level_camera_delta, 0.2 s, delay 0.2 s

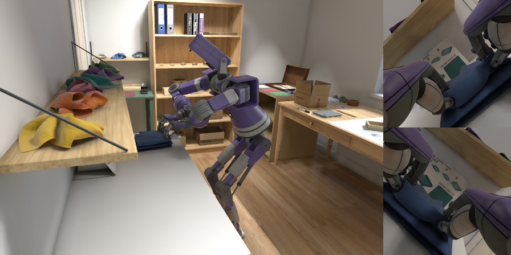R -180 604 1647, -57 79 -23, -65 -60 -46, 0, tips 24 44 122, 24 61 127, 5 55 126, -12 49 121. L -134 603 1529, -56 79 -23, 79 60 15, 3, tips 15 -40 123, 20 -59 126, 4 -56 127, -13 -52 123. Base. Camera 1460, 1 33 94, 100 -2 0

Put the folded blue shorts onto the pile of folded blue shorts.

R501502501500500500500t496526486i495475489m500489494r500500500 L501501500500500500497t504470485i499520492m500513493r501501498
